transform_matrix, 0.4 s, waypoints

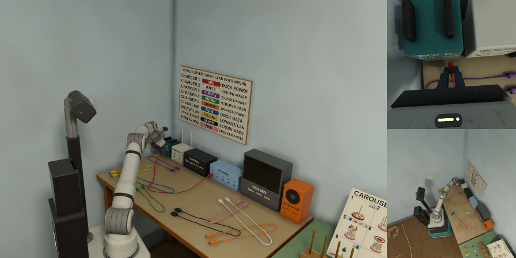R 538 609 44, 41 12 -90, 27 -96 0, 13. Base. Camera -265 -1194 970, 46 81 -36, 87 -49 3
matrix: 0.870 0.268 0.413 0.538 0.241 -0.963 0.116 0.609 0.429 -0.002 -0.903 0.044; gripper: 0.013
base: 0.000 0.000 0.000

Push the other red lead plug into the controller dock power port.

matrix: 0.870 0.268 0.414 0.548 0.241 -0.963 0.116 0.611 0.430 -0.001 -0.903 0.044; gripper: 0.007
